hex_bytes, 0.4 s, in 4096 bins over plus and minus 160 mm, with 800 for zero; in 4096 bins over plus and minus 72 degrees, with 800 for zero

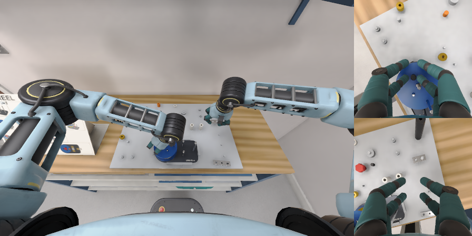R 178 435 335, 7 95 29, 97 0 -26, 27, tips 19 -22 131, 19 22 131, -19 22 131, -19 -22 131. L -91 491 244, -37 90 22, 51 -1 86, 15, tips 19 16 131, 19 -16 131, -19 -16 131, -19 16 131. Base. Head 0 52. Camera 581, 0 78 62, 100 0 0

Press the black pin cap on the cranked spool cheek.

800800800800800800C1A80080080080080080080080080080080080083880C79B80D7F9806DC5800800800800800800800800800800800800800800800800800
